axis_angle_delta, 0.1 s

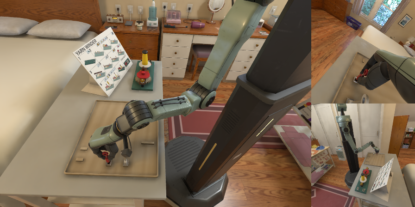R 29 553 67, -7 5 -100, 56 83 0, 0, tips 19 43 148, 22 67 150, 8 52 80, -13 49 71. Base. Camera -282 526 630, 62 -35 -70, -45 -89 5

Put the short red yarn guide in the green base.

position: 0.0 0.0 0.1; rotation: -0.99 -0.03 0.15 0.1; thumb: 0.1 1.2 -0.4; index: 0.2 -1.1 -0.4; middle: 0.0 0.1 -0.3; ring: 0.0 0.1 -0.3
base: 0.0 0.0 0.0
